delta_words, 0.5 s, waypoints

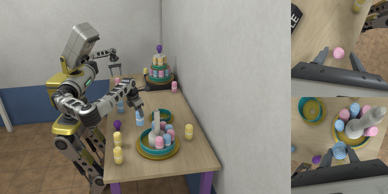R -66 699 1079, 22 97 13, 50 0 -87, 44. L -290 779 1829, 16 87 -47, -95 0 -32, 68. Base. Camera 1707, -2 48 87, 100 5 0

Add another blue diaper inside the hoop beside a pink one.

R right 59 up 15 near 107 cw 17 close 4 L right 0 cw 1 B500500500
